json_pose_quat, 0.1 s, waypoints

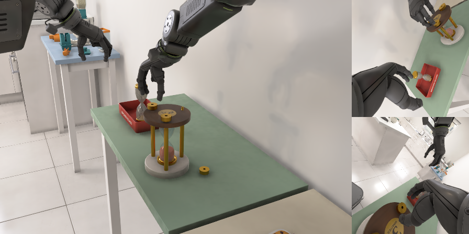R 430 -53 204, 0 -1 -100, 5 100 -1, 46, tips 13 10 104, 20 69 105, 6 69 106, -9 34 55, -18 33 49. L 437 208 244, 20 24 -95, -77 64 0, 50, tips 13 -7 105, 20 -71 106, 5 -70 105, -8 -34 56, -18 -32 50. Base. Camera -127 -685 533, 65 63 -42, 70 -71 1
{"right": {"position": [0.430, -0.053, 0.204], "rotation": [0.001, 0.026, 1.000, -0.004], "gripper": 0.046, "thumb": [0.013, 0.010, 0.104], "index": [0.020, 0.069, 0.105], "middle": [0.006, 0.069, 0.106], "ring": [-0.009, 0.034, 0.055], "little": [-0.018, 0.033, 0.049]}, "left": {"position": [0.437, 0.208, 0.244], "rotation": [0.145, -0.418, 0.895, 0.066], "gripper": 0.050, "thumb": [0.013, -0.007, 0.105], "index": [0.020, -0.071, 0.106], "middle": [0.005, -0.070, 0.105], "ring": [-0.008, -0.034, 0.056], "little": [-0.018, -0.032, 0.050]}, "base": [0.000, 0.000, 0.000]}

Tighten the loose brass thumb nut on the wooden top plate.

{"right": {"position": [0.432, -0.053, 0.201], "rotation": [0.001, -0.119, 0.993, 0.001], "gripper": 0.045, "thumb": [0.013, 0.011, 0.104], "little": [-0.018, 0.033, 0.050]}, "left": {"position": [0.438, 0.208, 0.244], "rotation": [0.143, -0.416, 0.896, 0.066], "gripper": 0.051, "thumb": [0.013, -0.008, 0.105], "index": [0.020, -0.070, 0.105]}, "base": [0.001, 0.000, 0.000]}
